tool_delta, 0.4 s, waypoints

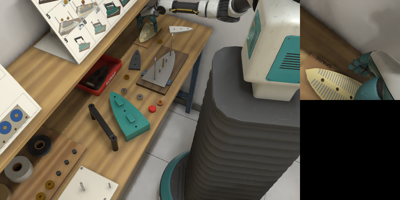R -5 982 1241, 0 100 0, -90 0 44, 82, tips 15 -2 125, 21 95 126, 4 95 125, -13 96 122, -28 96 107. Base. Camera 1035, 1 79 61, 100 -1 0

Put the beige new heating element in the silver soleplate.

R501500525500500500499t500500500i500500500m500500500r500500500l499501500 B500500500
